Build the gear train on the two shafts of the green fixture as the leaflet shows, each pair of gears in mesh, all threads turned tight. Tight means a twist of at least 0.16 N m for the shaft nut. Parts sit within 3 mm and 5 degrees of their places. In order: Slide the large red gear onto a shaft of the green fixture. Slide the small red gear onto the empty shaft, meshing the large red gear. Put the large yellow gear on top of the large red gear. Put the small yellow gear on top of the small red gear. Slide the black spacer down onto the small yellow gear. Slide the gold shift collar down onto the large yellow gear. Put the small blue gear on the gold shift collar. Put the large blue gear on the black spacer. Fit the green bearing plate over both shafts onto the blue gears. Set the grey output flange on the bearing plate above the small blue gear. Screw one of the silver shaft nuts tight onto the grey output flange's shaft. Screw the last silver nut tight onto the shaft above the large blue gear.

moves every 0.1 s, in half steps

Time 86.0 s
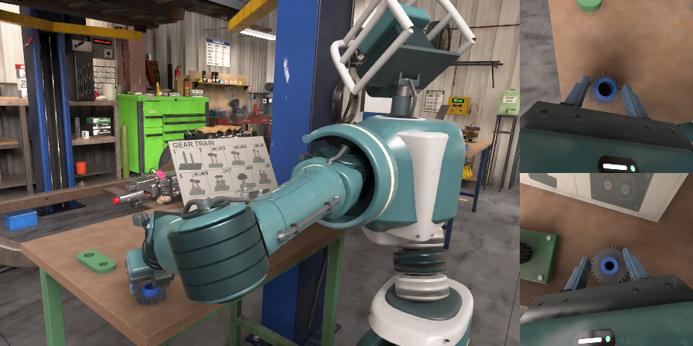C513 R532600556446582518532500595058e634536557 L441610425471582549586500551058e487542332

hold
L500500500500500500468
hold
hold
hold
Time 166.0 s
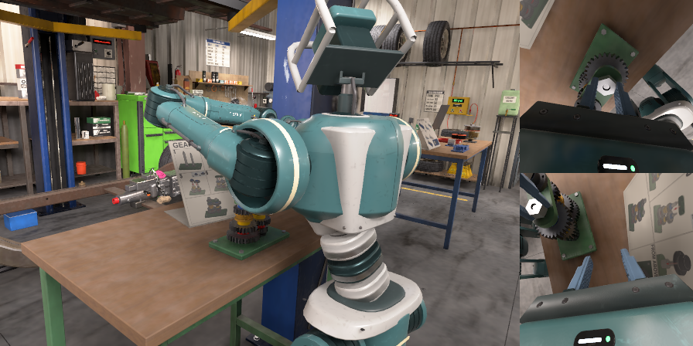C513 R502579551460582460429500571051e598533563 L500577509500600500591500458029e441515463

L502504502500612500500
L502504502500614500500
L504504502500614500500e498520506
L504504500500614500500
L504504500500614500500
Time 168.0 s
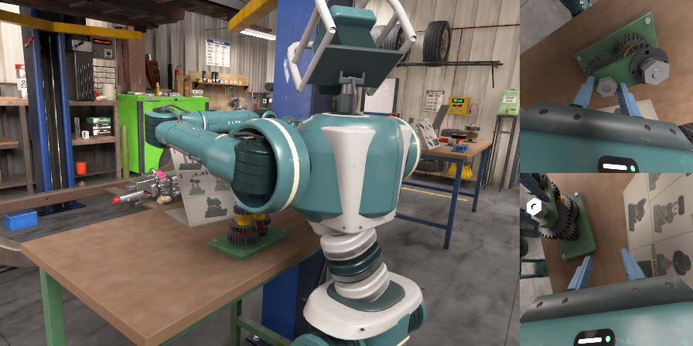C513 R502579551459582459429500571051e598533563 L500578509500600500404500474042e439527466

L500498500500414500500e500482496
L500500500500400500500
L500500500500396500500
L500500500500394500500
L500500500500392500500
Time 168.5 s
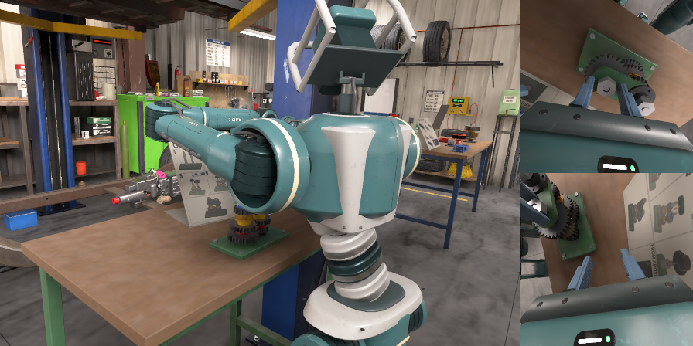C513 R502579551459582459429500571051e598533563 L500578509500600500465500406042e440523465

L500500500502394500500
L500500500502394500500
L500500500500394500500e502480496
L500500500500394500500
L502500500500394498500
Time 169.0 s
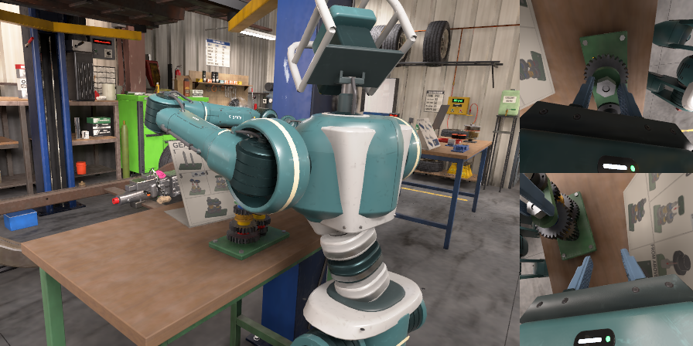C513 R502579551459582459429500571051e598533563 L500578509500600500560500420042e440519464

L500500500500394500500
L500500500500394500500
L500500500500392500500e506474496
L500500500500394500500
L500498500500394500500
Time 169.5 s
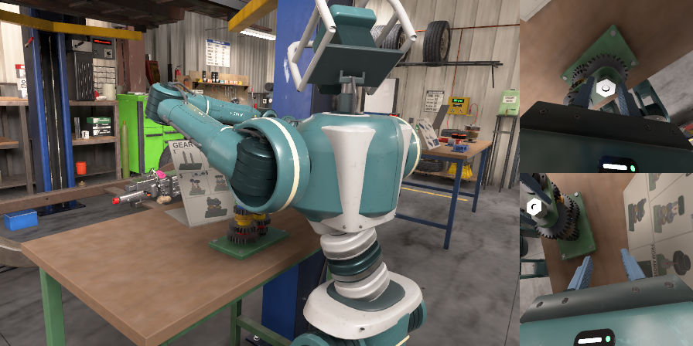C513 R502579551459582459429500571051e598532563 L500578509500600500600500507042e442513464

L500500500500394500500
L498500500500394500500
L500500500500396500500
L500500500500406500500
L500500500500424500500
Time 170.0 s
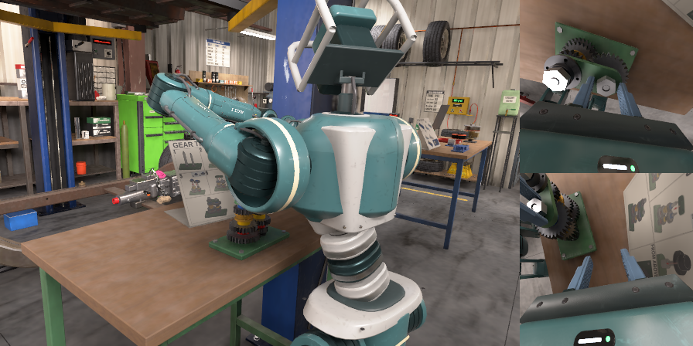C513 R502579551459582459429500571051e598532563 L500578509500600500553500585042e444508462

L500500500500454500500
L500500500500480500479
hold
hold
hold
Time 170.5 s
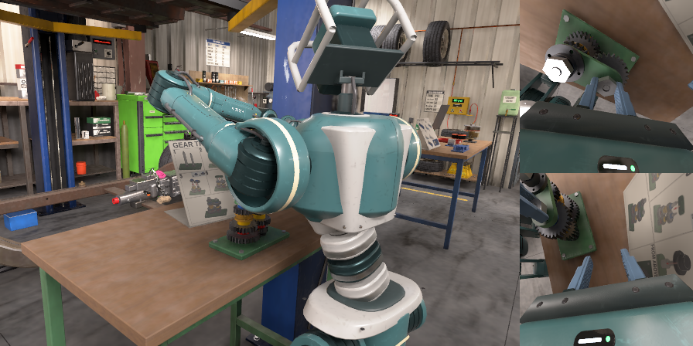C513 R502579551459582459429500571051e598532563 L500578509500600500540500592029e444506462

hold
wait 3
L500500500500532500500
L500500500500566500500e496510500
L500500500500586500500
L500500500500598500500
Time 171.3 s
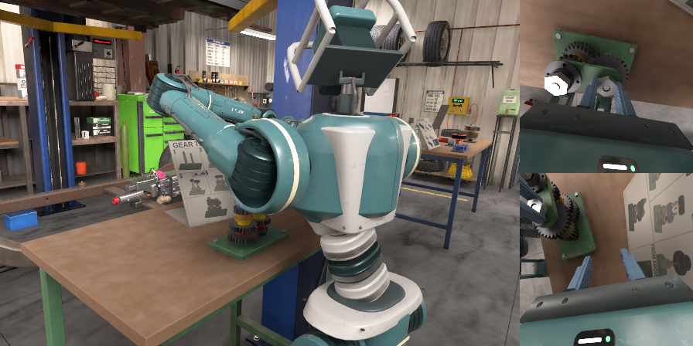C513 R502579551459582459429500571051e598533563 L500578509500600500574500568029e443509462

L500500500500606500500
L502500500500606500500
L502500500500606500500
L502500500500606500500
L502500500500606500500e496518504
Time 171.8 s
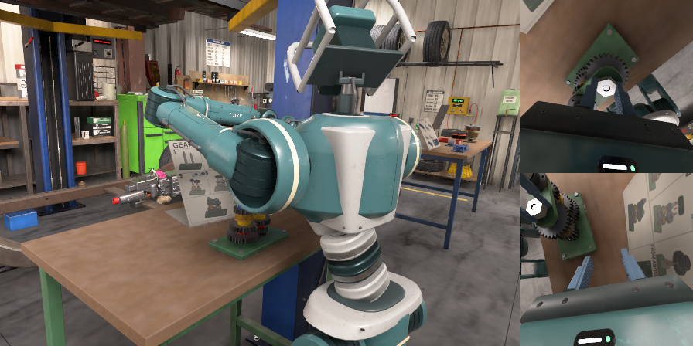C513 R502579551459582459429500571051e598533563 L500578509500600500597500475029e441516464

L502500500500606500500
L502500500500606500500
L502500500500606500500
L502500500500606500500e498512502
L502500500500608500500
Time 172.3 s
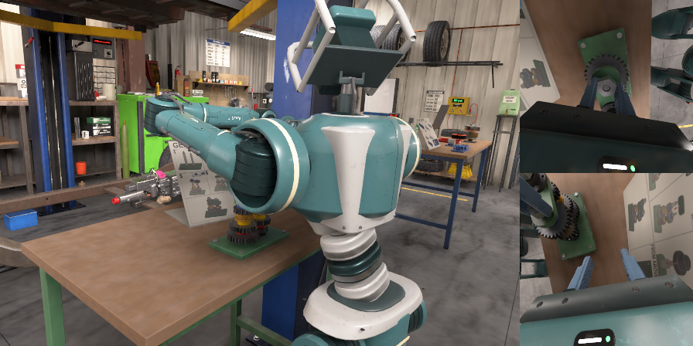C513 R502579551460582459429500571051e598533563 L500578509500600500532500405029e440520464

L502500500500608500500
L502500500500608500500
L502500500500608500500
L502500500500606500500
L502500500500606500500
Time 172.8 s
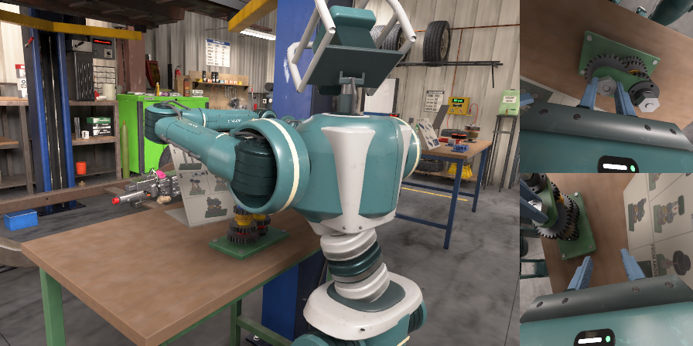C513 R502579551459582459429500571051e598533563 L500578510500600500437500423029e439525465

L502500498500604500500e500506502
L502500498500594500500
L502500498500576500500
L502500498500548500500
L502500498500520500512
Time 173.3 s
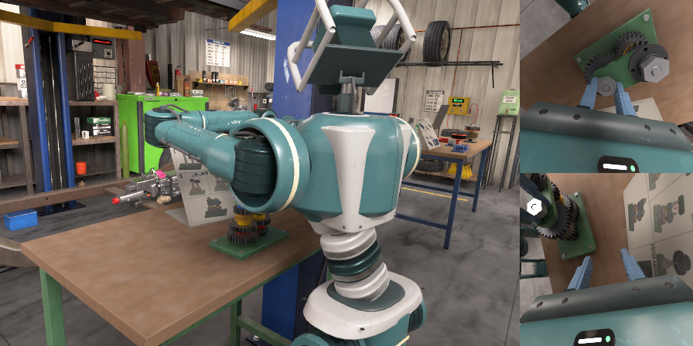C513 R502579551460582459429500571051e598533563 L500578510500600500401500487029e439527466

hold
hold
hold
L500500500500494500500
L500500500500468500500
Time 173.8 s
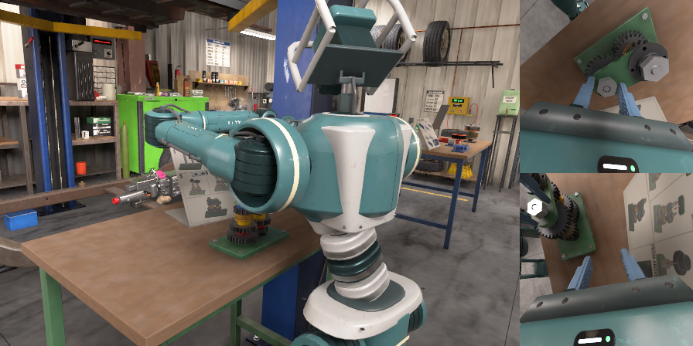C513 R502579551459582459429500571051e598533563 L500578509500600500401500488041e439527466

L500500500500440500500
L500500500500416500500
L500500500500400500500
L500500500500394500500
L500500500500394500500
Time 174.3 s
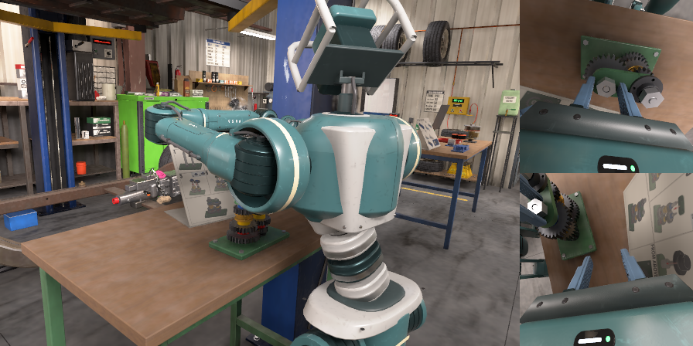C513 R502579551459582459429500571051e598532563 L500578509500600500439500421041e440525465

L500500500500394500500e502480496
L500500500500394500500
L500498500500394500500
L500500500500392500500
L500500500500392500500
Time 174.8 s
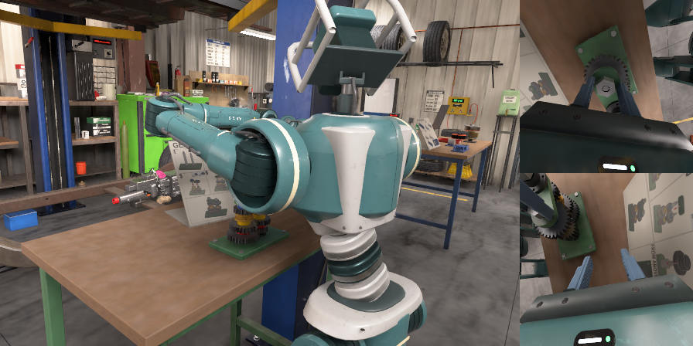C513 R502579551459582459429500571051e598533563 L500578509500600500534500406041e440520465

L500500500502394500500
L500500500502394500500
L500500500500394500500e504476496
L500500500500394500500
L500500500500392500500
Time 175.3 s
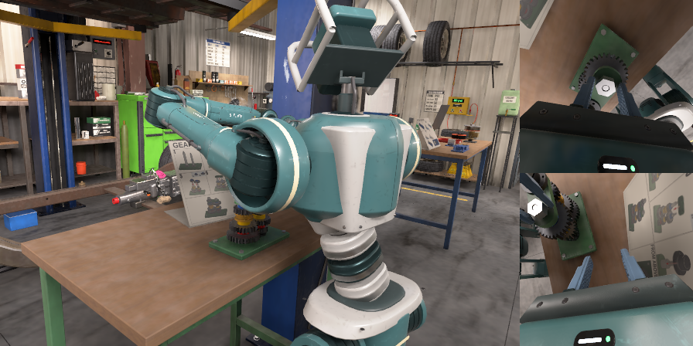C513 R502579551459582459429500571051e598532563 L500578509500600500595500468041e441515464

L500500500500394500500
L500500500500394498500
L500500500500394500500
L498500500500396500500
L500498502500406500500e512472495
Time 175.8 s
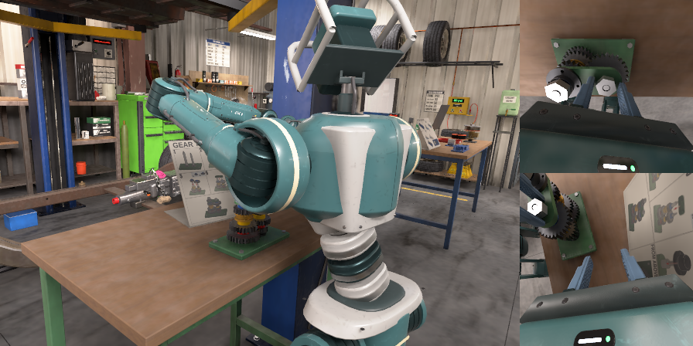C513 R502579551459582459429500571051e598532563 L500578509500600500572500569041e443510463

L500500500500422500500
L500500500500454500500
L500500500500482500479
L500500500500496500500
hold
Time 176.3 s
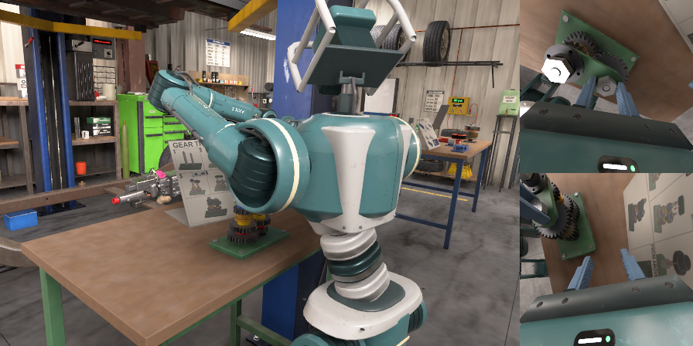C513 R502579551459582459429500571051e598533563 L500578509500600500540500591033e444506462

L500500500500500500500
hold
hold
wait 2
L500500500500532500500
L500500500500566500500
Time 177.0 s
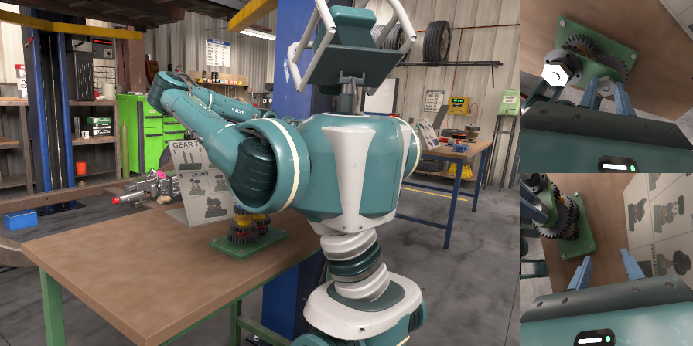C513 R502579551459582459429500571051e598533563 L500578509500600500555500584029e444507462

L500500500500590500500
L500500500500602500500
L500500500500606500500
L500500500500610500500
L502500502500610500500
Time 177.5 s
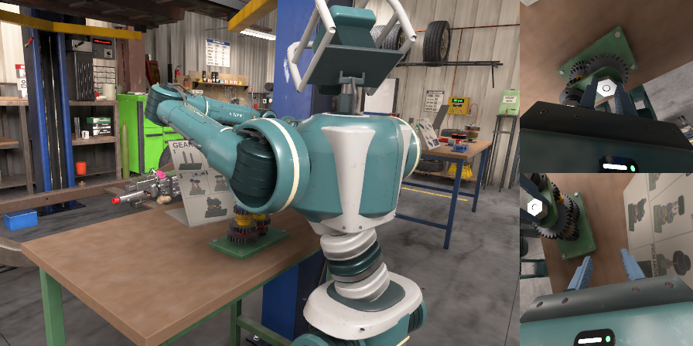C513 R502579551459582459429500571051e598533563 L500578509500600500600500501029e441514463

L502500502500608500500
L502500502500608500500e496514502
L502500502500610500500
L502500500500612500500
L502500500500608500500
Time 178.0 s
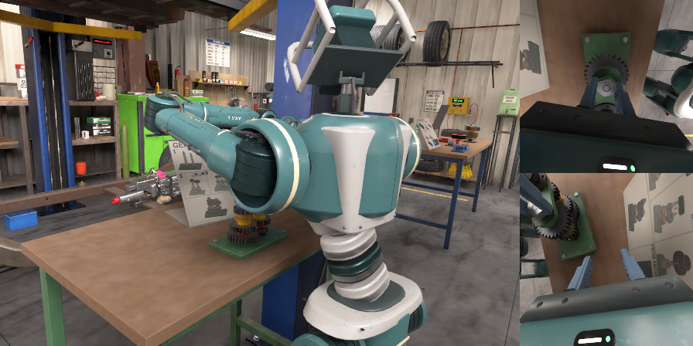C513 R502579551460582459429500571051e598533563 L500579509500600500553500415029e440519464

L502500500500608500500
L504500500500608500500
L504500500500610500500e500510504
L504500500500610500500
L504500500500610500500
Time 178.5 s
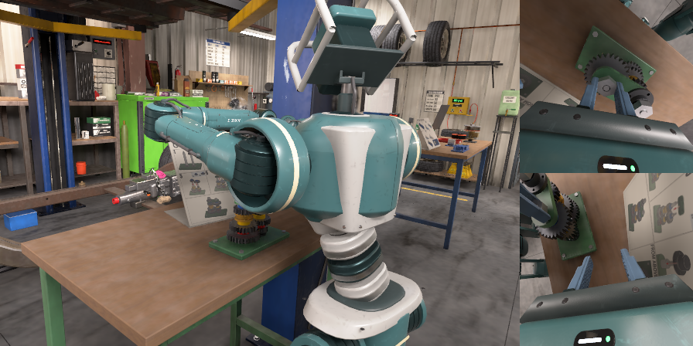C513 R502579551459582459429500571051e598532563 L500579510500600500455500410029e440523465

L504500500500610500500
L504500498500610500500
L504500498500610500500
L502500498500610500500
L502500498500608500500
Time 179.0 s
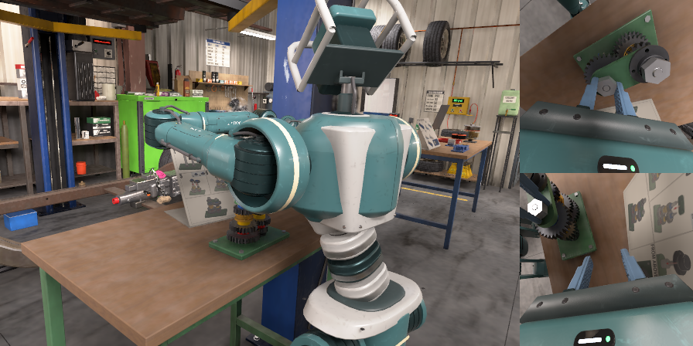C513 R502579551459582459429500571051e598532563 L500579510500600500402500482029e439528466

L502500498500596500500
L502500498500580500500e500500500
L502500498500548500500
L502500498500520500513
hold
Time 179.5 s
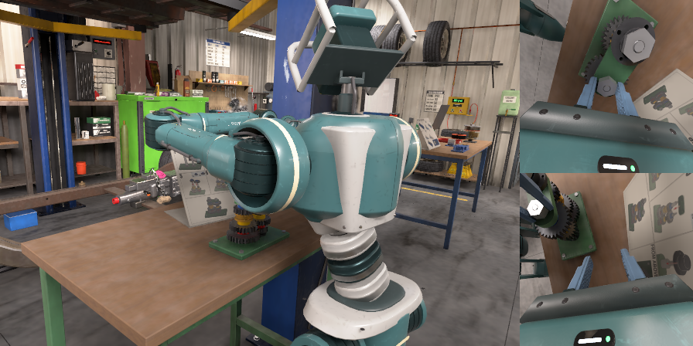C513 R502579551459582459429500571051e598533563 L500579509500600500409500540039e439529466

hold
L500500500500500500500
L500500500500494500500
L500500500500468500500
L500500500500436500500
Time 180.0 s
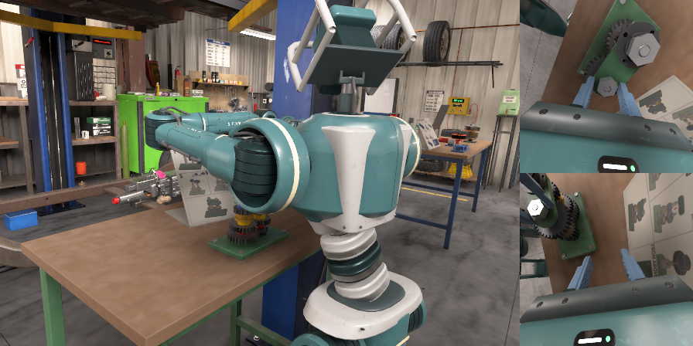C513 R502579551459582459429500571051e598533563 L500579509500600500403500524042e439529466

L498500500500410500500
L498500500500396500500
L500500500500390500500
L502500500500388500500
L502500500500388500500
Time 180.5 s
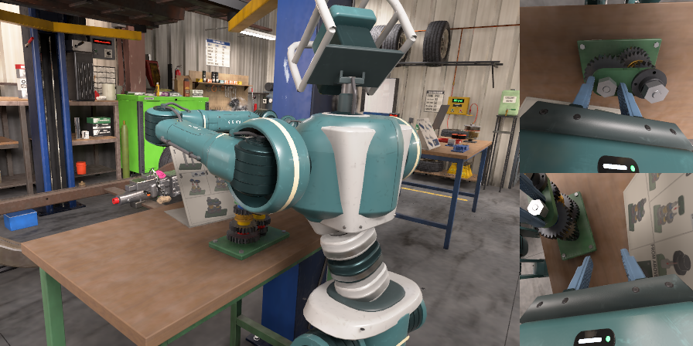C513 R502579551459582459429500571051e598533563 L500579509500600500426500432042e440526466

L500500500500388500500e500482496
L500500500500388500500
L500500500500388500500
L500498500502390500500
L500500500502390500500
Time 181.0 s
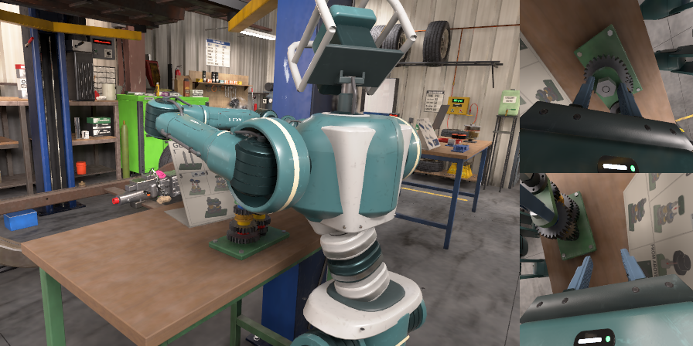C513 R502579551459582459429500571051e598532563 L500579509500600500512500401042e440522465

L500500500500388500500
L500500500500388498500e504478496
L500500500500390498500
L498500500500388500500
L500500500500388500500
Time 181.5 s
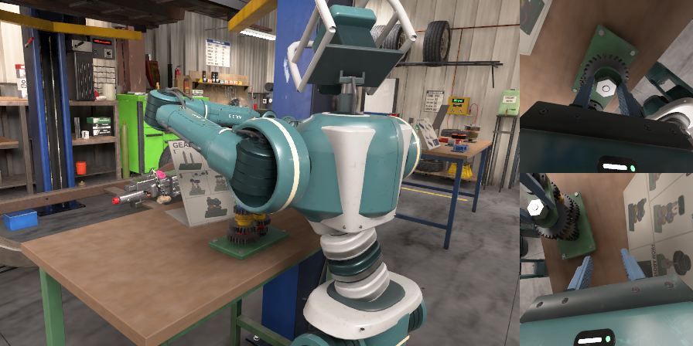C513 R502579551459582459429500571051e598533563 L500579509500600500596500471042e441517464

L500500500500390500500
L500500500500388500500
L500500500500388500500e510472495
L502500500500388500500
L500498500500388500500
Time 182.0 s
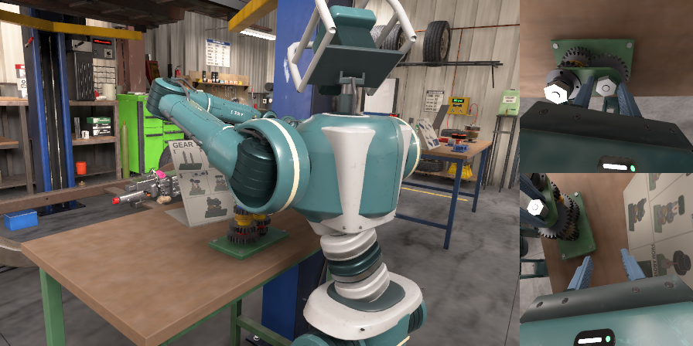C513 R502579551459582459429500571051e598533563 L500579509500600500572500569042e443510463

L498498500500388500500
L500500500500392500500
L500500500500404500500
L500500500500420500500
L500500500500450500500
